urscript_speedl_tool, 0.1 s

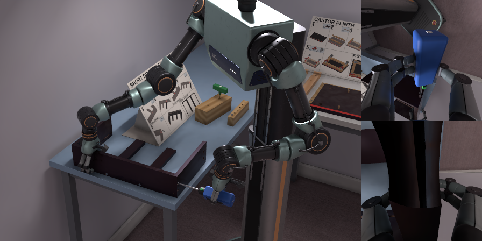R -347 1262 1761, 1 100 0, -45 1 -89, 35, tips 0 -27 129, 12 26 131, -12 26 131. L 134 1202 1521, -6 92 39, -41 34 -85, 36, tips 0 32 147, 12 -21 142, -12 -21 142. Base. Camera 1270, 0 51 86, 100 0 0

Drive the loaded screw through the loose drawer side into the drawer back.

speedl(in_tool([0.000, 0.000, 0.000, 0.00, 0.00, 0.00]), a=5) # right
rq_move(183) # right
set_thumb([0.000, 0.000, 0.000]) # right
set_index([0.000, 0.000, 0.000]) # right
set_middle([0.000, 0.000, 0.000]) # right
speedl(in_tool([-0.004, 0.001, -0.002, 0.00, 0.00, 0.00]), a=5) # left
rq_move(214) # left
set_thumb([0.000, 0.000, 0.000]) # left
set_index([0.000, 0.000, 0.000]) # left
set_middle([0.000, 0.000, 0.000]) # left
set_base([0.000, 0.000, 0.00])
